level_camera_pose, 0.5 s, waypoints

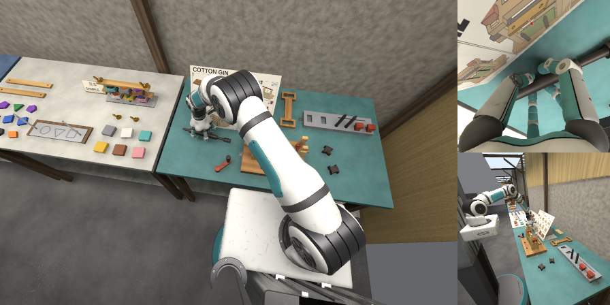R -133 906 552, 0 100 0, -20 0 -98, 30, tips 0 -10 149, 27 -12 146, 15 25 147, -19 22 147, -23 -15 145. Base. Camera 1723, 0 90 43, 100 0 0
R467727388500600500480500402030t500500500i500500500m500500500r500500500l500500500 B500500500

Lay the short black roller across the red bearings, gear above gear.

R467722388500600500480500402017t500505494m503496499r505500499l487509503
